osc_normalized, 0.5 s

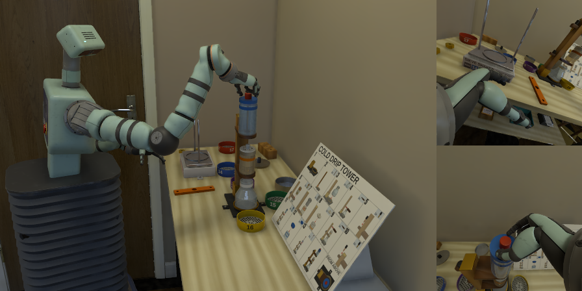R 559 -440 1241, 38 49 -78, 78 -62 -2, 24, tips 12 14 104, 13 64 106, 6 37 57. L 334 -22 876, 8 -92 -39, -99 -13 11, 81, tips 13 10 103, 18 -89 104, 3 -90 105. Base. Camera -109 -1656 1570, 39 85 -35, 91 -42 0

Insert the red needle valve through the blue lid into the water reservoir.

[-0.091, -0.075, 0.143, 0.000, 0.000, 0.000, 0.37, 0.000, 0.000, 0.000, 0.000, 0.000, 0.000, 0.000, -0.002, 0.023, 0.000, 0.000, 0.000, 0.000, 0.000, 0.000, -1.00, 0.000, 0.000, 0.000, 0.000, 0.000, 0.000, 0.000, 0.000, 0.000, 0.000, 0.000, 0.000]
